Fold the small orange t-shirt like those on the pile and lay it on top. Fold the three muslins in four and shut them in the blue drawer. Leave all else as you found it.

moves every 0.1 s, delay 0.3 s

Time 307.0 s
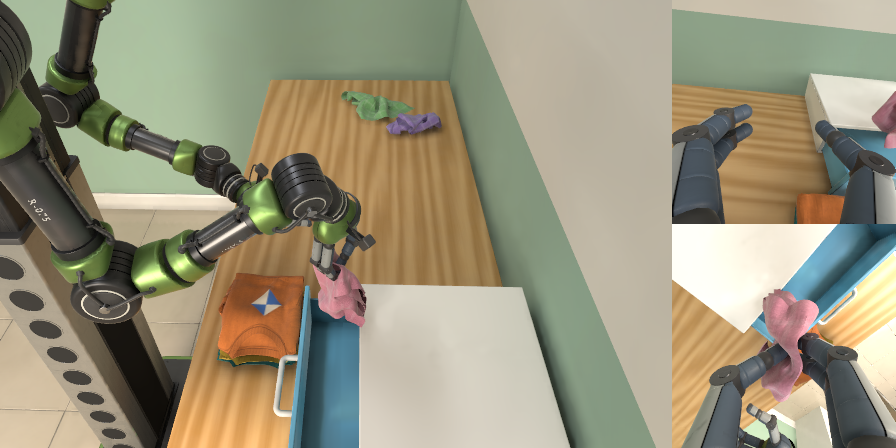C542 R502673407500600500432500427000t500496641i512508645m488507645e412654382 L484688465596527496496500400069t500544645i512457647m488457647e354640503

R515500537500485500500
R516501536501485500500
R517502536501484500500
R517503536501484499500
R517504535501485499500
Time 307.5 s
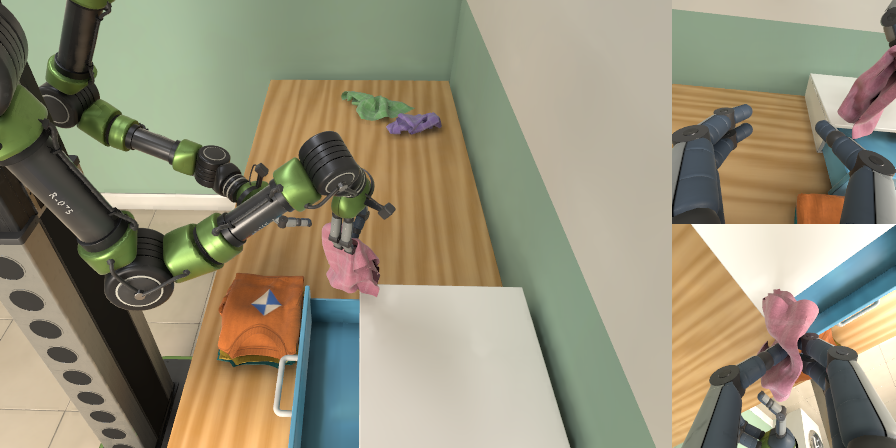C542 R509673423500600499449499414000t500496641i512508645m488507645e423652387 L484688465596527496496500400069t500544645i512457647m488457647e354640503

R516505535500485499500
R515506535500485500500
R514506536500484500500
R513507537501485500500
R511510537501486500500
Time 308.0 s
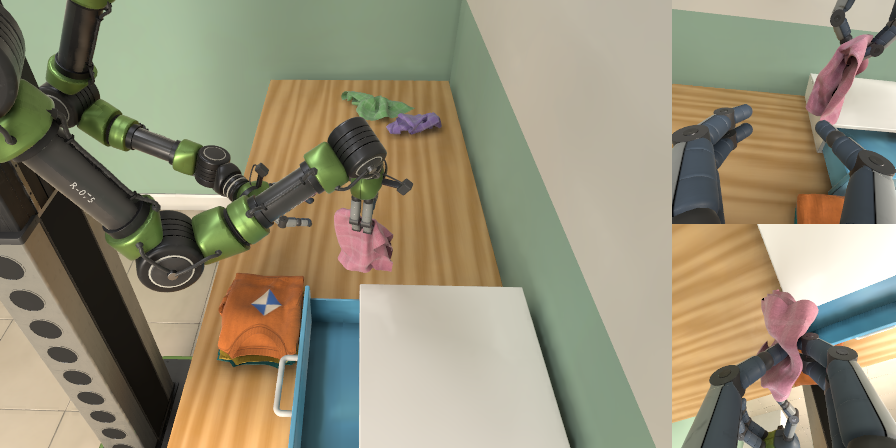C542 R516675438500600499469499405000t500496641i512508645m488507645e433648393 L484688465596527496496500400069t500544645i512457647m488457647e354640503

R509512535501488499500
R507514532501490499500
R505513527501492499500
R503511520500494500500
R502507514500496500500
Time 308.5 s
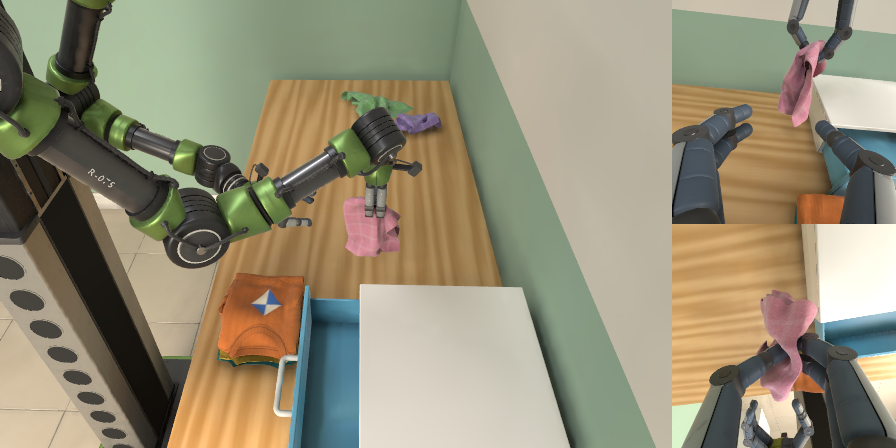C542 R522679453500600500489500401000t500496641i512508645m488507645e443642400 L484688465596527496496500400069t500544645i512457647m488457647e354639503

hold
R499501503
hold
hold
hold
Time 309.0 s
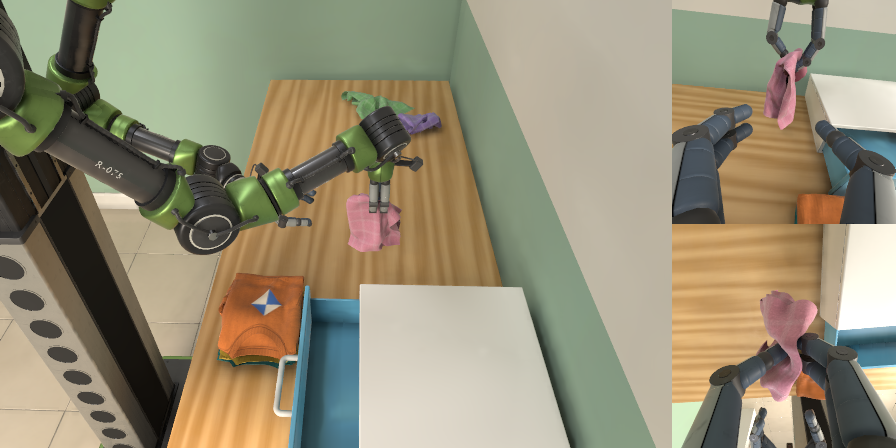C542 R523683460500600499496499400000t500496641i512508645m488507645e447639404 L484688465596527496496500400069t500544645i512457647m488457647e354639503

hold
hold
hold
R499499498 L499499498
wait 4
R499499499
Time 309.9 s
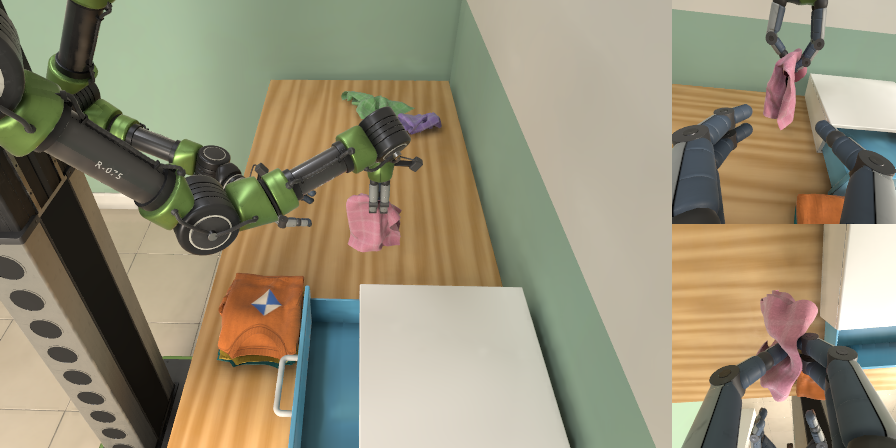C542 R523683460500600500496500400000t500496641i512508645m488507645e446639404 L484688465596527496496500400069t500544645i512457647m488457647e354639503

R499499497 L499500496 B500502500
R499499494 L499500493 B500505500
R498499490 L498500490 B501509500
R498499488 L498499489 B501511500
R498500486 L498499486 B501513500
R497500484 L497499484 B501513500
R497500483 L497500483 B501513500
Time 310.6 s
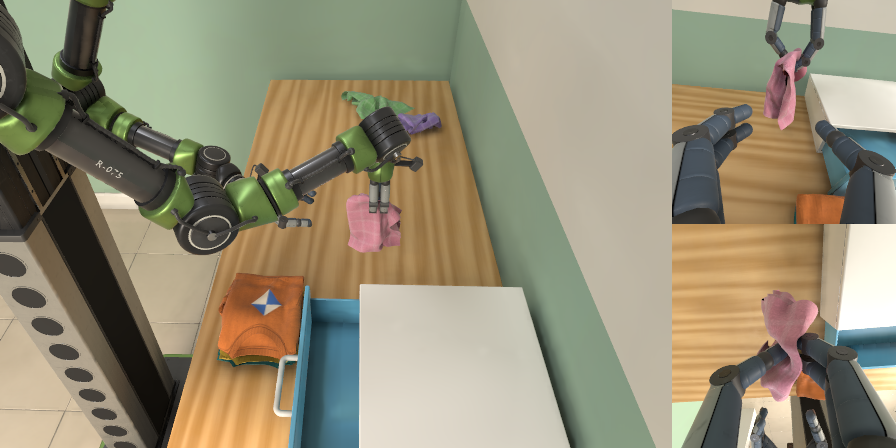C542 R523683460500600500496500400000t500496641i512508645m488507645e446640405 L484688465596527496496500400069t500544645i512457647m488457647e355640508

R497499483 L497500484 B501512500
R497499485 L497500485 B501510500
R498499489 L497500489 B500506500
R499499493 L498500492 B500503500
L498499495
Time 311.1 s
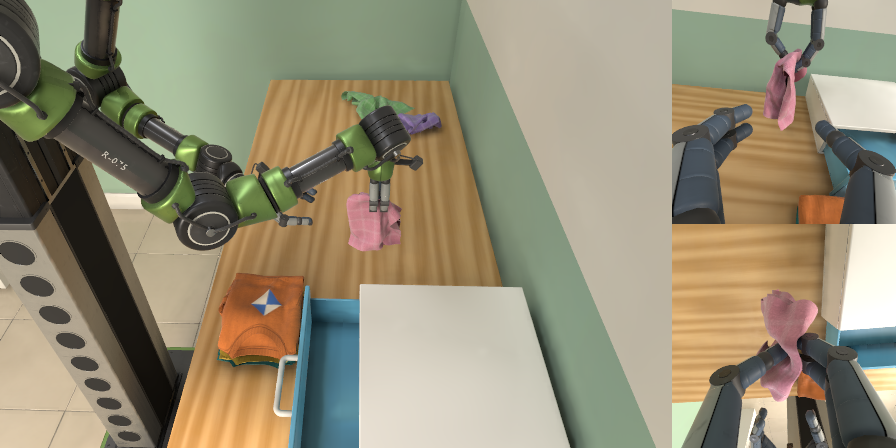C542 R524683461500600500496500400000t500496641i512508645m488507645e445642409 L485688466596527496496500400069t500544645i512457647m488457647e362641524

hold
hold
hold
hold
hold
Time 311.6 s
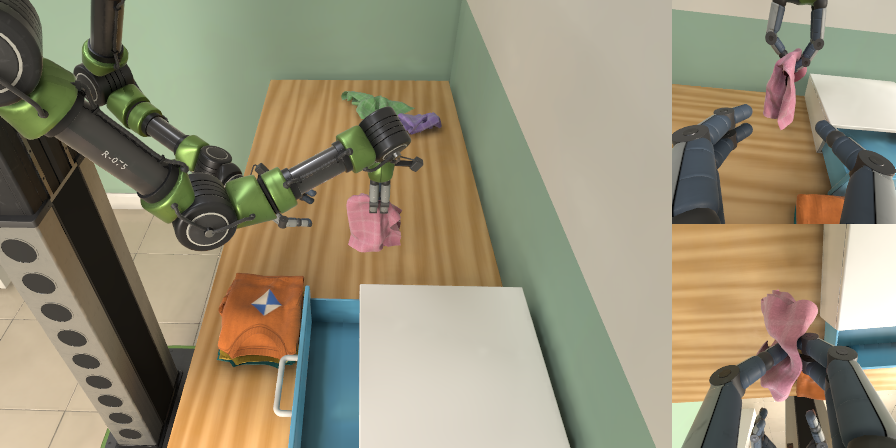C542 R524683460500600500496500400000t500496641i512508645m488507645e445642410 L484688464596527496496500400069t500544645i512457647m488457647e365641529

R499503499e500503500 L499503499e500504500
R499510499e500510500 L499510499e500511500
R499519499e500519500 L499520499e501519500
R499527499e500525500 L499528499e501525499
R499532499e499527500 L499532499e502528499
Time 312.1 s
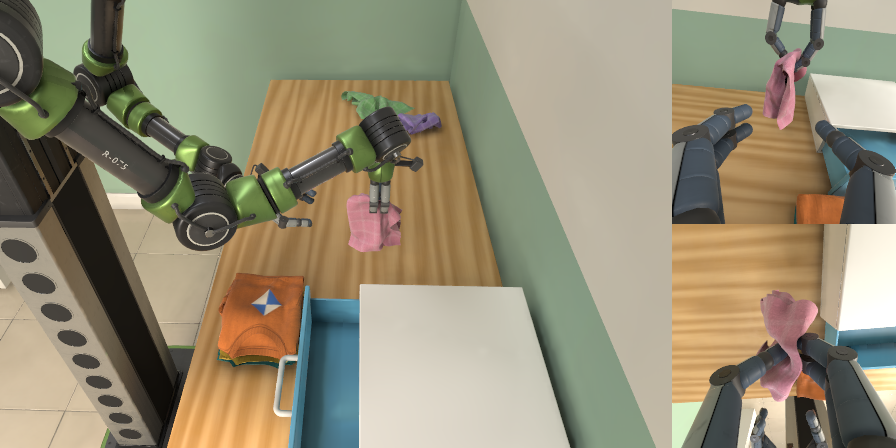C542 R524683460500600500496500400000t500496641i512508645m488507645e445642410 L484689465596527496496500400069t500544645i512457647m488457647e365641529

R499530499e500527500 L499531499e501528499
R499527499e500527500 L498527499e501527500
R499525500e500527500 L498526499e500527500
R499523500e501527500 L498523499e499526501
R499517500e501524501 L499517499e499523501
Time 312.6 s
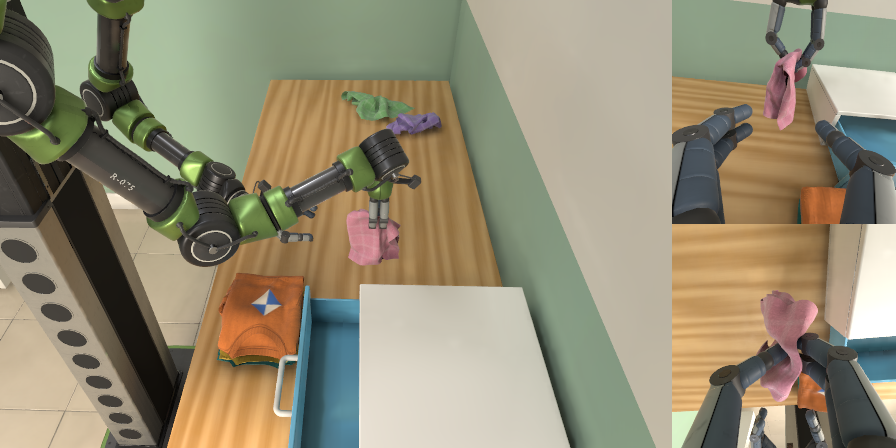C542 R524695460500600500496500400000t500496641i512508645m488507645e444652410 L485700464596527496496500400069t500544645i512457647m488457647e365651528

hold
hold
hold
hold
hold
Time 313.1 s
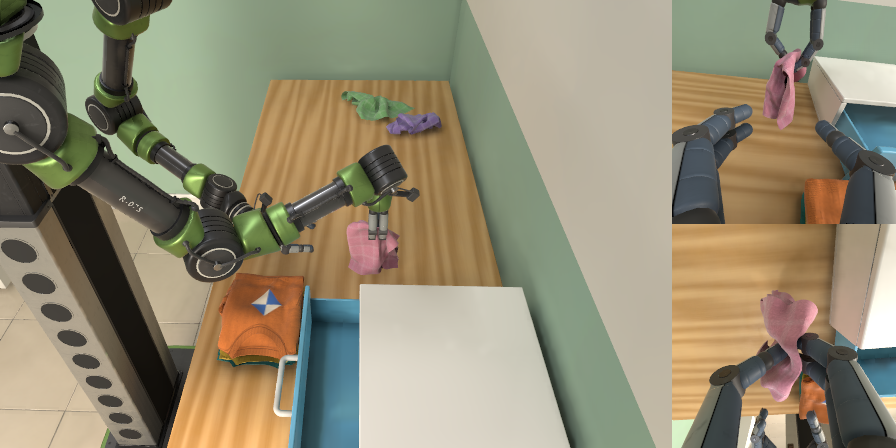C542 R524703460500600500496500400000t500496641i512508645m488507645e445662410 L484708464596527496496500400069t500544645i512457647m488457647e365661529

L503502502500502500500t500498500i500501500m500501500
L507507505500506501500t500495500i500505500m500505500
L513514510501510503500t500495500
L517520513502514505500t500495500i500505500m500505500
L521524517502517506500t500495500i500505500m500505500
L524527520502519507500t500495500i500505500m500505500
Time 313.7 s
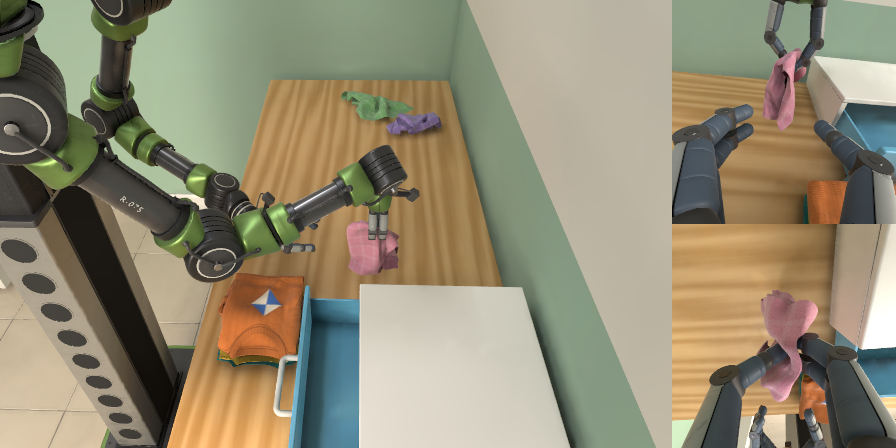C542 R524703461500600500496500400000t500496641i512508645m488507645e445662410 L486709465596527493493500400064t500541645i512460647m488459647e363662526

L526528522502520508500i500503500m500503500
L527528522502520508500t500490498i500508498m500508498
L523524520502518507500t500497499i500503499m500503499
L518518516502514505500t500501500i500501500m500501500
L510511510501509504500t500504501i500498501m500498501
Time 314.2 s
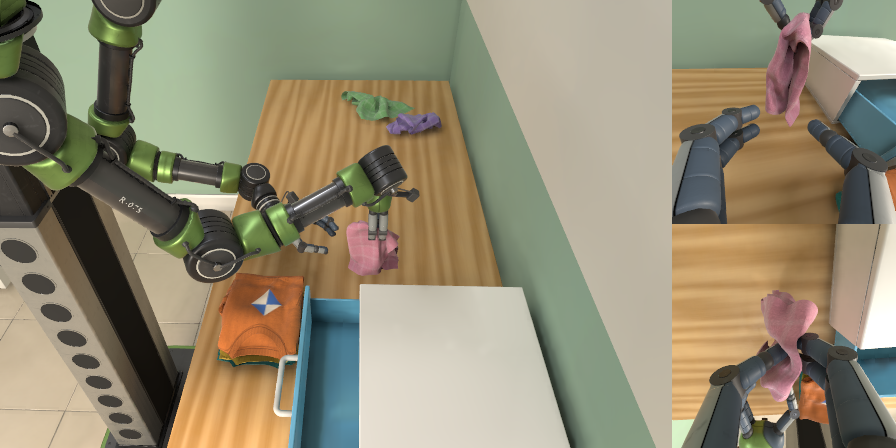C542 R524703460500600500496500400000t500496641i512508645m488507645e445662410 L496719472589535470468501405052t500535645i512466647m488466647e369668500

hold
L501501501500502501500i500499500m500499500
hold
hold
hold
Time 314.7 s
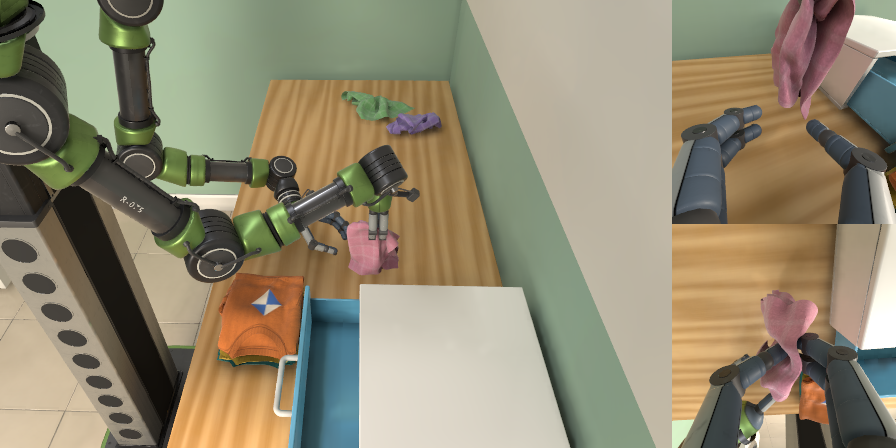C542 R524703460500600500496500400000t500496641i512508645m488507645e445662410 L502726477581541457453500411049t500534645i512468647m488468647e386673497

L502500499
L504499500
L509498500
L514498499
L518497497
L519497495
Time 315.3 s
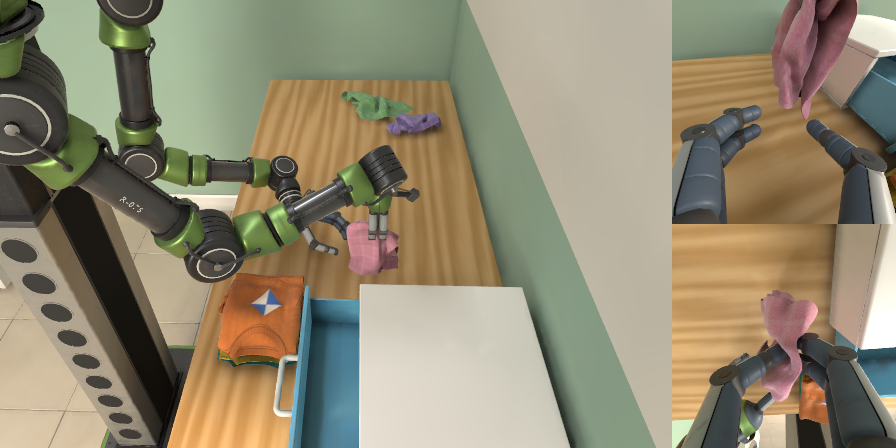C542 R524703460500600500496500400000t500496641i512508645m488507645e445662410 L503726477581541457453500412049t500534645i512467646m488467646e387673497

L519497492
L517497489
L517497489
L515497489
L513498492
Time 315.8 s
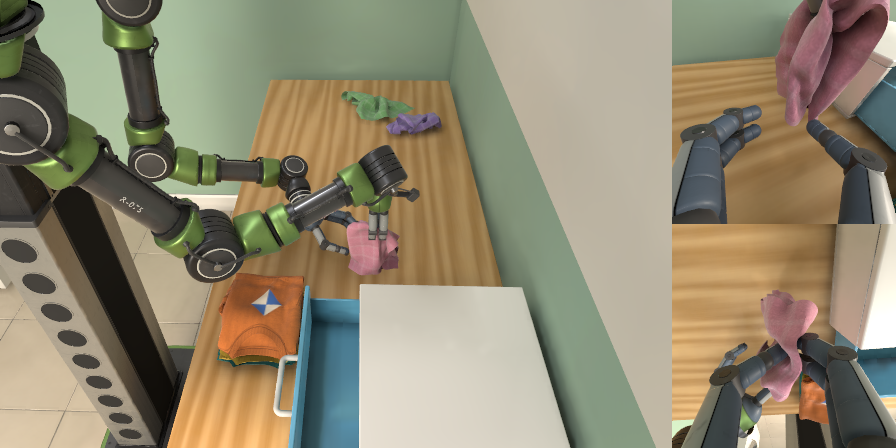C542 R524703460500600500496500400000t500496641i512508645m488507645e445662410 L510725476581541457453500412049t500534645i512467646m488467646e393674499

L509498494
L505499497
hold
hold
hold
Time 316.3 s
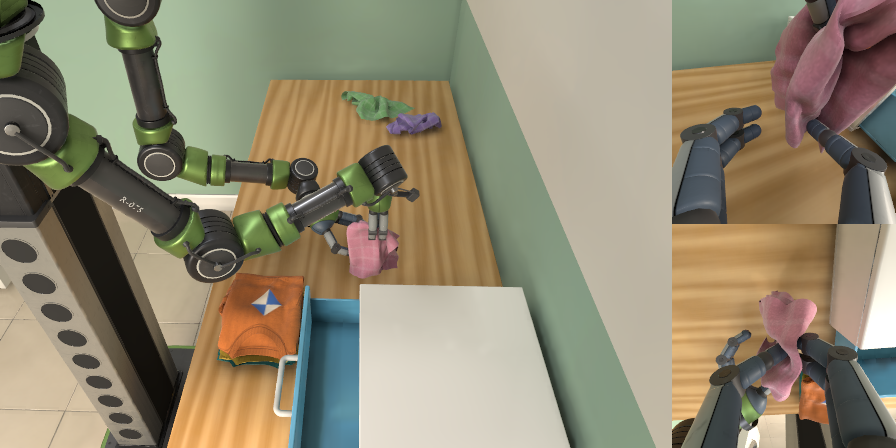C542 R524703460500600500496500400000t500496641i512508645m488507645e445662410 L516725472581541457453500412049t500534645i512467646m488467646e398675501

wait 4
L500500498t500495500i500505500m500505500
hold
L501500497i500505500m500505500
L501500497t500495500i500505500m500505500
L501501497i500505500m500505500
L501501497t500495500i500505500m500505500
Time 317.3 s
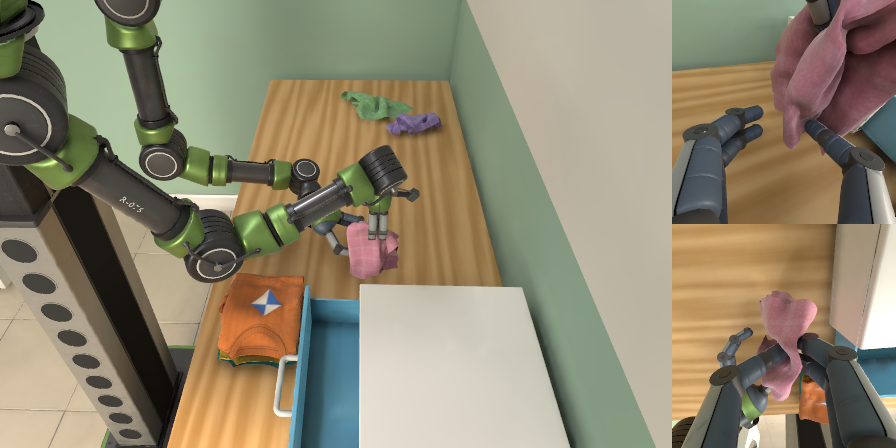C542 R524703460500600500496500400000t500496641i512508645m488507645e445662410 L517725471581541457453500412043t500531645i512470646m488470647e399675501

Lt500496500i500505500m500505500
L500499498t500496500i500505500m500505500
L499499498t500496500i500505500m500505500
Lt500496500i500505500m500505500
L498500498t500496500i500505500m500505500
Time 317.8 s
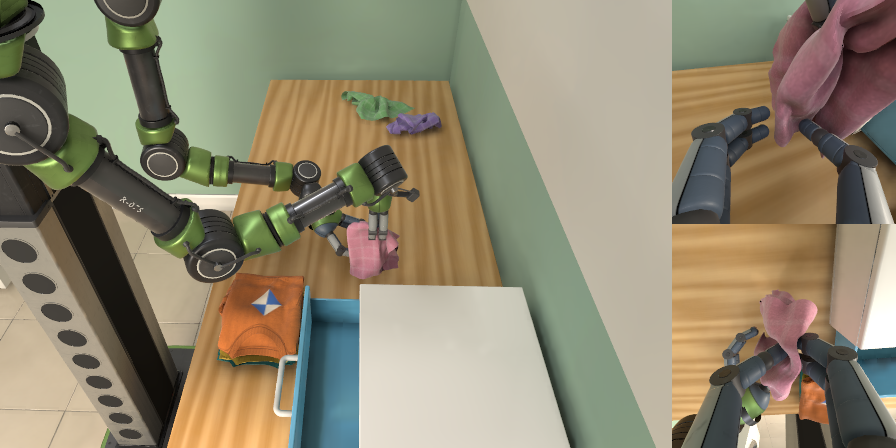C542 R524703460500600500496500400000t500496641i512508645m488507645e445662410 L518725470581541457453500412030t500524645i512477646m488477646e400675501

Lt500496500i500505500m500505500
L498499498t500496500i500505500m500505500
Lt500496500i500505500m500505500
L499499498t500496500i500505500m500505500
Lt500496500i500505500m500505500
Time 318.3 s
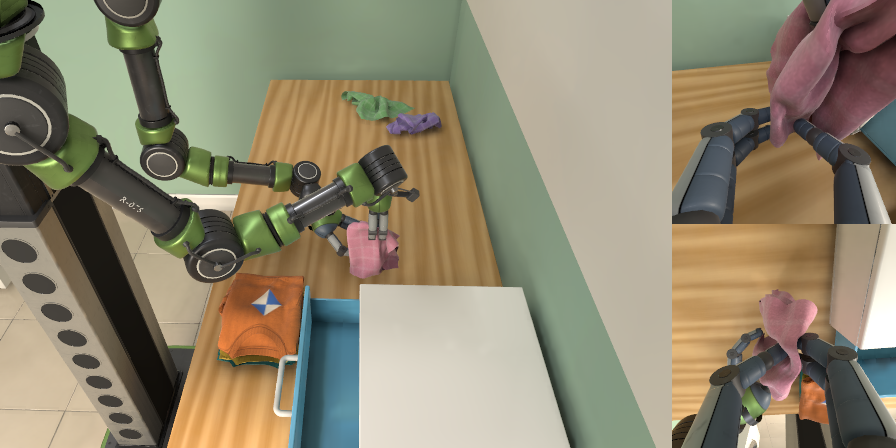C542 R524703460500600500496500400000t500496641i512508645m488507645e445662410 L518725470581541457453500412017t500519645i512484647m488484647e399675501

L498499498t500496500i500505500m500505500
L498499498t500496500i500505500m500505500
Lt500496500i500505500m500505500
Lt500496500i500505500m500505500
Lt500496500i500505500m500505500
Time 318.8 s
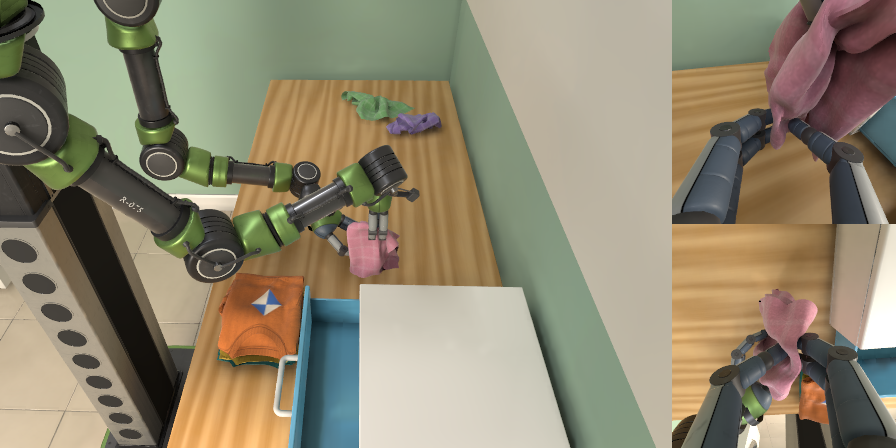C542 R524703460500600500496500400000t500496641i512508645m488507645e445662410 L517725469581541457453500412004t500513645i512491647m488491647e399675501

Lt500495500i500505500m500505500
Lt500494500
Lt500494497i500506497m500506497
Lt500485492i500514493m500514493
Lt500477486i500521489m500520489
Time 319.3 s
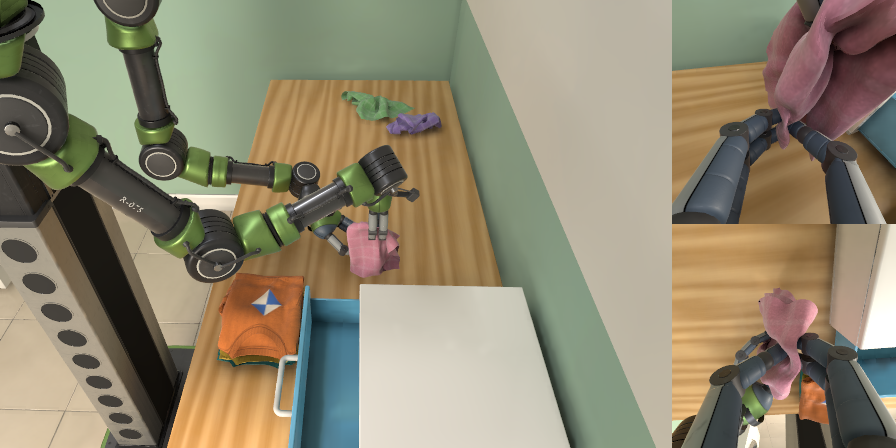C542 R524703460500600500496500400000t500496641i512508645m488507645e445662410 L517725469581541457453500412000t500509647i512496648m488496648e399675501

Lt500474485i500522488m500521488
Lt500475486m500521489
hold
Lm500520489
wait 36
L499499501502500499500
L499499502503500499500
L498497505506501498500
L497496508508502497500
L496494510511502496500
L495493511512502495500
L495492512513502495500
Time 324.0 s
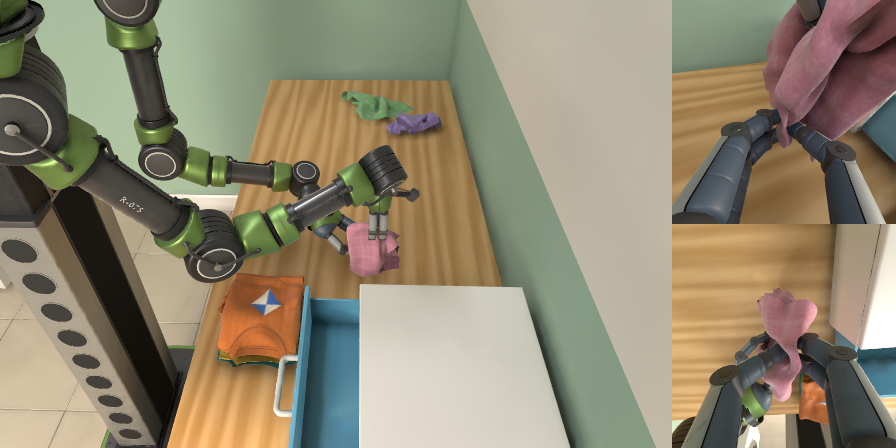C542 R524703460500600500496500400000t500496641i512508645m488507645e445662410 L517725470581541458453503412000t500508645i512497647m488498647e398675501

L495491511514503495500
L496489510514503495500
R499499499 L496488509514503496500
L495488508514502496500
L495487508514502496500
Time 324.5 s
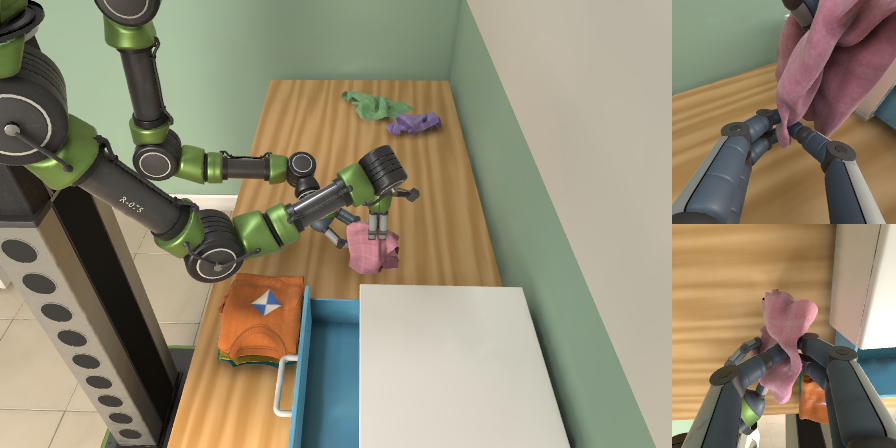C542 R524703460500600500496500400000t500496641i512508645m488507645e445662410 L516722475582543462451521416000t500508645i512497647m488498647e395674500

L496487507514502496500
L497487506512502497500
L497490503509502498500
L497493502506502498500
hold
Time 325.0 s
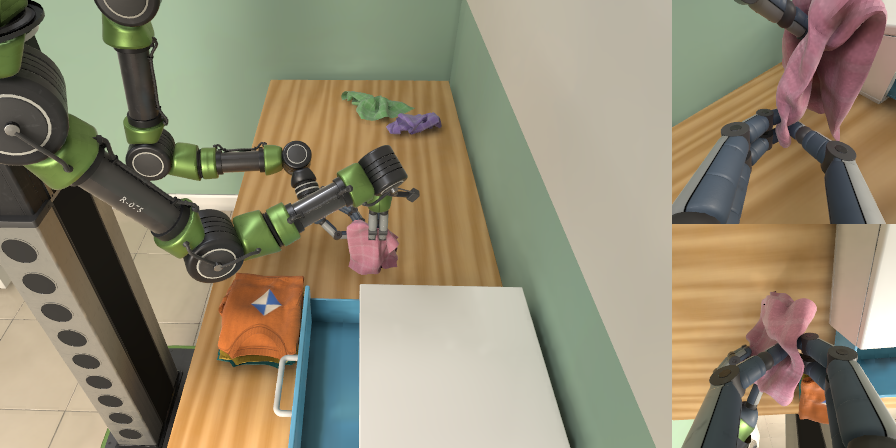C542 R524703460500600500496500400000t500496641i512508645m488507645e445662410 L514718478584545468449540424000t500508645i512497647m488498647e391674500

hold
hold
hold
hold
hold
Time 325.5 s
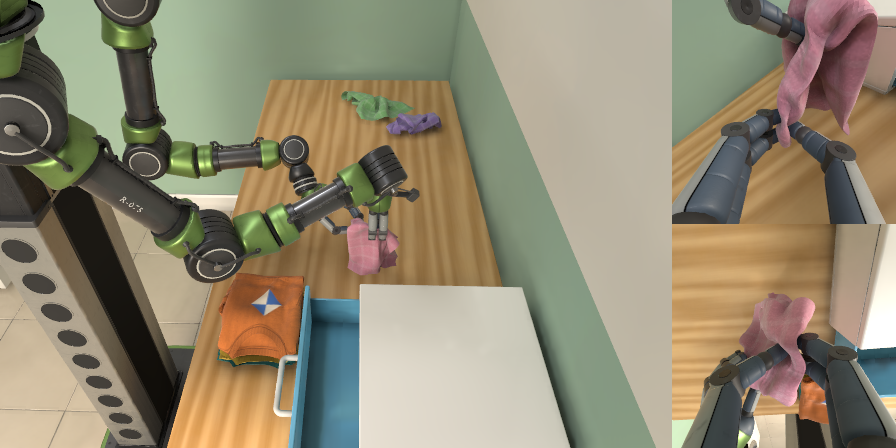C542 R524703460500600500496500400000t500496641i512508645m488507645e445662410 L514715480584545470449548429000t500508645i512497647m488498647e390674500

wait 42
R499501500 L499499501502500500500
R499504502499500500500 L499499502503499499500
R498508504497500500500 L499499505505499498500
R498512507495500500500 L498499509508499498500
R498516509494500500500 L498499512510500497500
R498518511494500500500 L497499514512500497500
R497520513494500500500 L497500515512499497500
R497519514495500500500 L497501516511499497500
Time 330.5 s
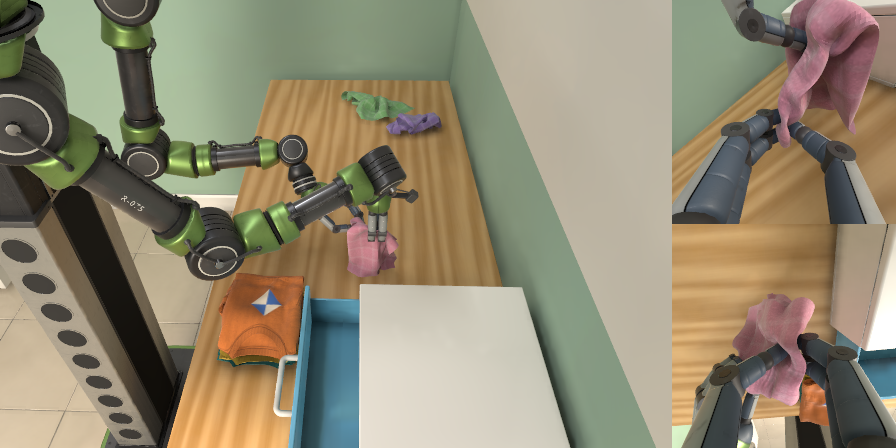C542 R523706462500600496496496400000t500496641i512508645m488507645e445662411 L514715482585546474450554432000t500508645i512497647m488498647e389673500

R497519515496500499500 L497502516509499498500i500521489
R497518515497500499500 L497503515509499498500
R497519515 L497505515508499498500
R497518516498500500500 L497506514508499498500
R497517516 L496507515508499499500
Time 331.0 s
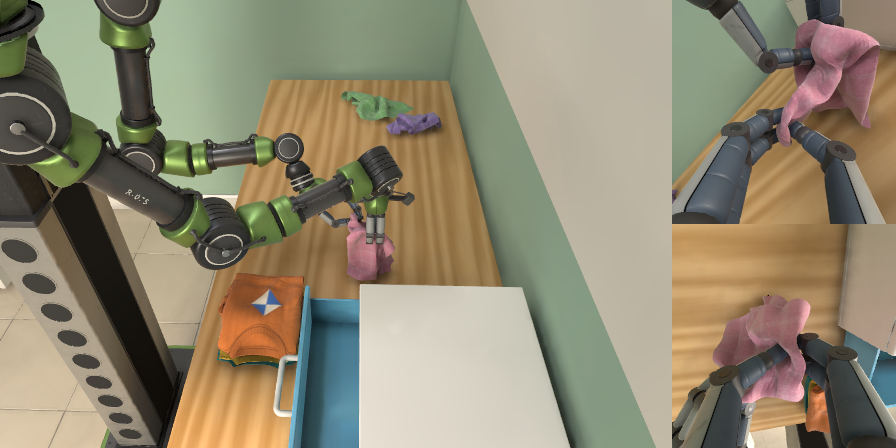C542 R523714467499599488496488401000t500496641i512508645m488507645e446660415 L513716489587546481453565441000t500507645i512497647m488498647e387673499

R496517516 L496507515508499499500
R496517516 L496508515507499499500
R497517516502500499500 L496509515506500499500
R497517516 L496511516506500499500
R496517516503500500500 L496511516505500499500
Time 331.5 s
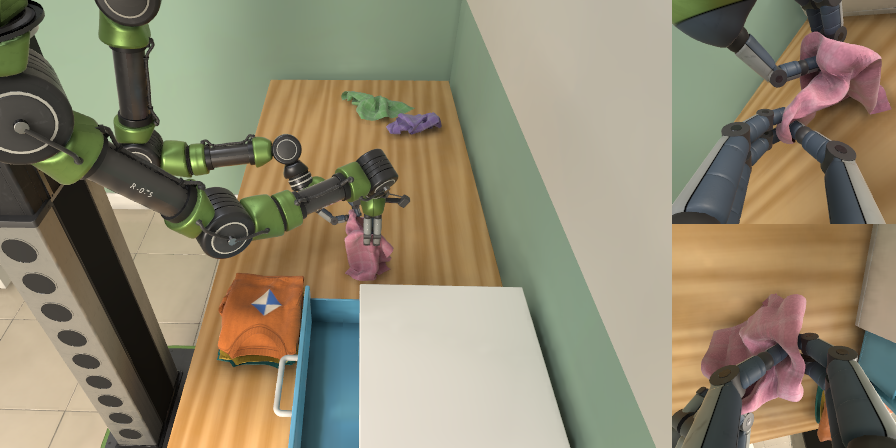C542 R522722474499599486496486401000t500496641i512508645m488507645e448657420 L512718495588545487455573448000t500507645i512497648m488498647e385673499

R497515515 L496511515505500499500
R497513513502500500500 L496510513504500500500
R497509510502500499500 L497508509504500500500
R498506507 L498505506
hold
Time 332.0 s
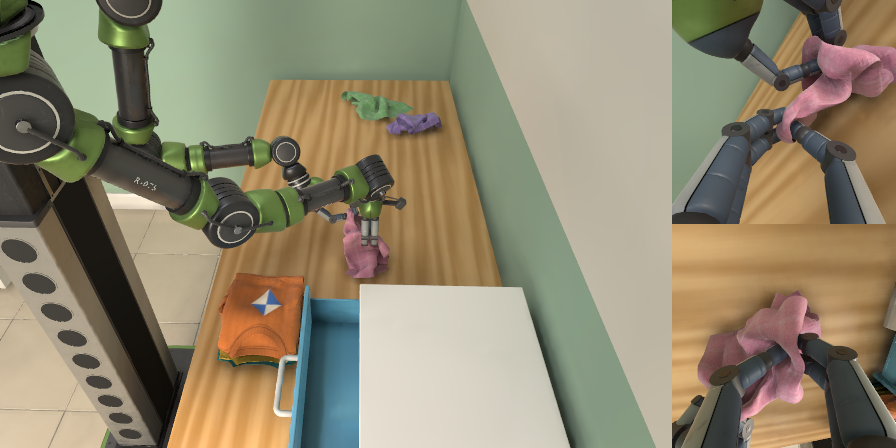C542 R521729481499599488496488401000t500496641i512508645m488507645e450655423 L511723502589545491456577454000t500507645i512497648m488498647e385673497

hold
hold
L499499500
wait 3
R498503500502500500500
R497506501503500500500
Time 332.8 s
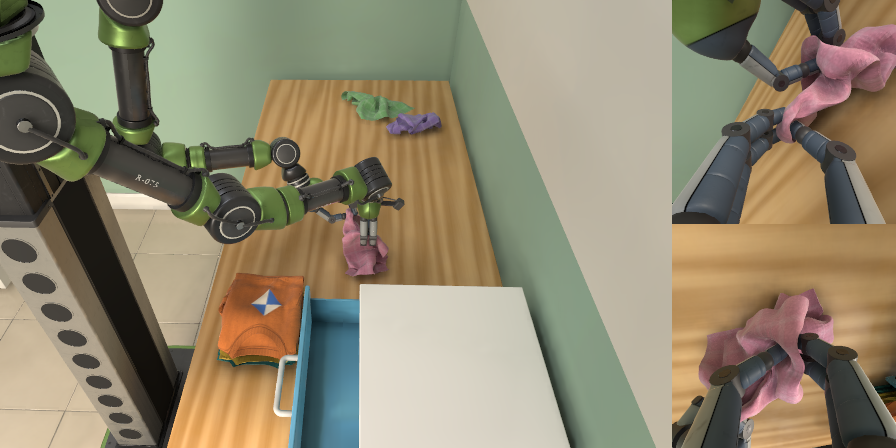C542 R521732484500599490496490401000t500496641i512508645m488507645e450653425 L510725504589545492456578456000t500507645i512497648m488498647e385673497

R497508501504500500500
R497508501504500500500i500486493m500487494
R498506500503500500500t500505497i500494496m500495497
R498503500t500488502i500509500m500509500
Rt500477504i500519501m500519501
Rt500475504i500521502m500521502
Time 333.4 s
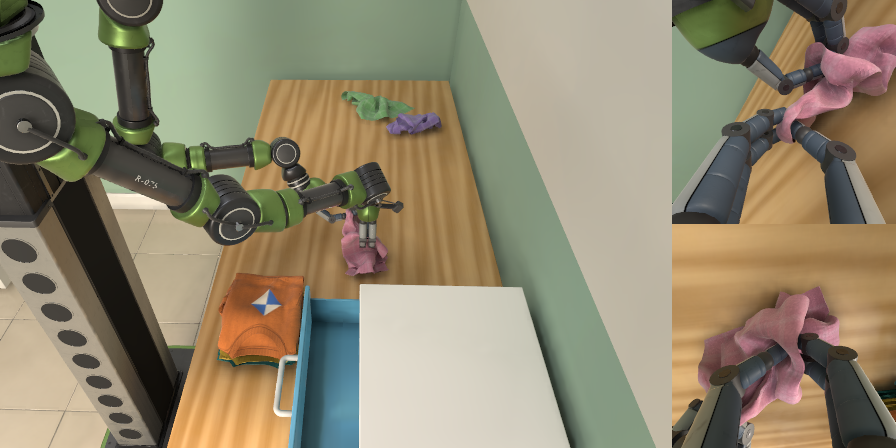C542 R520734485500600493496493400000t500496641i512508645m488507645e450654424 L510725504589545492456578456000t500507645i512497648m488498647e385673497

Ri500514502m500515502
Rt500493501m500507501
Rm500502500
hold
Rt500501500
